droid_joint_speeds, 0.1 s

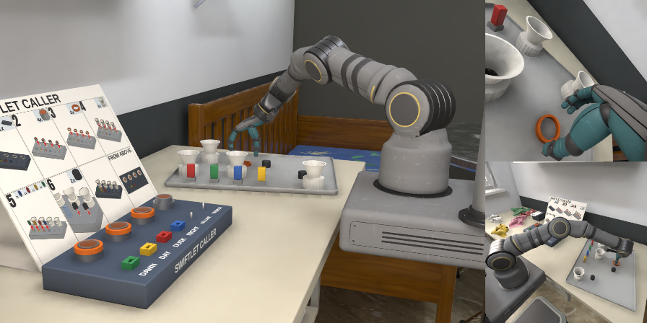R joints 31 67 -34 55 75 54 -82, 532 -383 44, 0 0 -100, 100 0 0, 56, tips 12 5 105, 20 73 105, 6 74 105. Torso joints 532. Base. Camera 73 1064 395, 30 -92 -24, -95 -31 1

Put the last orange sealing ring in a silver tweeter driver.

[0.03, 0.11, 0.07, -0.03, 0.04, -0.08, -0.08, 0.30, 0.000, 0.000, 0.000, 0.000, 0.000, 0.000, 0.000, 0.000, 0.000, 0.000, 0.000, 0.000, 0.00]
